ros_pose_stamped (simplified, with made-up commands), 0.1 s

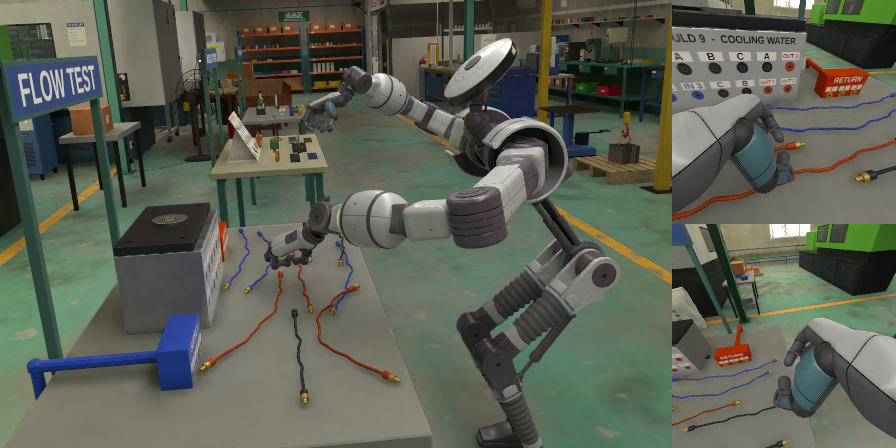R 635 -384 352, 25 50 -83, 89 -46 -1, 10, tips 24 37 133, 26 79 135, 8 54 93. L 766 147 48, 0 -56 -83, -100 -1 1, 9, tips 24 -38 133, 26 -79 135, 9 -54 93. Base. Camera 756 1872 667, -7 -96 -28, -99 9 -5
right_pose: {position: {x: 0.6349, y: -0.3837, z: 0.3522}, orientation: {x: -0.818, y: -0.497, z: -0.246, w: 0.155}}
right_gripper: {position: 0.0096}
right_thumb: {thumb_x: 0.0244, thumb_y: 0.0367, thumb_z: 0.1329}
right_index: {index_x: 0.0262, index_y: 0.0791, index_z: 0.1350}
right_middle: {middle_x: 0.0084, middle_y: 0.0544, middle_z: 0.0933}
left_pose: {position: {x: 0.7658, y: 0.1472, z: 0.0478}, orientation: {x: 0.681, y: -0.671, z: 0.206, w: 0.209}}
left_gripper: {position: 0.0086}
left_thumb: {thumb_x: 0.0244, thumb_y: -0.0375, thumb_z: 0.1329}
left_index: {index_x: 0.0263, index_y: -0.0788, index_z: 0.1346}
left_middle: {middle_x: 0.0089, middle_y: -0.0543, middle_z: 0.0927}
base: {forward: 0.0000, left: 0.0000, turn_left: 0.000}

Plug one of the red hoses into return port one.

right_pose: {position: {x: 0.6349, y: -0.3837, z: 0.3521}, orientation: {x: -0.818, y: -0.497, z: -0.246, w: 0.155}}
right_gripper: {position: 0.0095}
right_thumb: {thumb_x: 0.0243, thumb_y: 0.0362, thumb_z: 0.1330}
right_index: {index_x: 0.0260, index_y: 0.0788, index_z: 0.1356}
right_middle: {middle_x: 0.0084, middle_y: 0.0545, middle_z: 0.0936}
left_pose: {position: {x: 0.7670, y: 0.1474, z: 0.0459}, orientation: {x: 0.681, y: -0.671, z: 0.206, w: 0.208}}
left_gripper: {position: 0.0096}
left_thumb: {thumb_x: 0.0243, thumb_y: -0.0371, thumb_z: 0.1331}
left_index: {index_x: 0.0262, index_y: -0.0793, index_z: 0.1348}
left_middle: {middle_x: 0.0089, middle_y: -0.0545, middle_z: 0.0932}
base: {forward: 0.0000, left: -0.0001, turn_left: 0.000}
